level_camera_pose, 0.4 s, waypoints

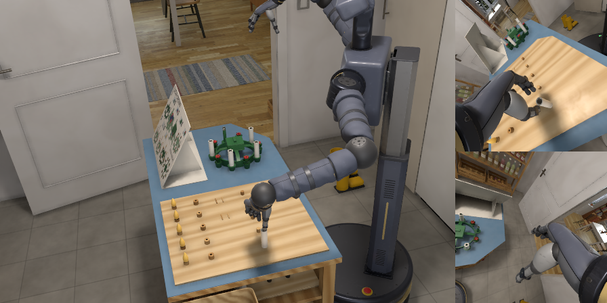R 104 680 2013, 0 100 0, -93 0 36, 96, tips 15 -12 123, 21 106 124, 4 106 125, -13 107 122, -28 104 102. L 35 1047 1194, -1 100 0, 15 0 -99, 33, tips 15 -23 125, 24 -70 126, 7 -71 125, -10 -40 66, -21 -39 60. Base. Camera 1161, -4 54 84, 100 8 0
R526670753500600500407500536096t500500500i500500500m500500500r500500500l500500500 L509762548499600500515500401033t500500500i500500500m500500500r500500500l500500500 B500500500

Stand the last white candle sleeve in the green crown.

L509773548500600501515501401032
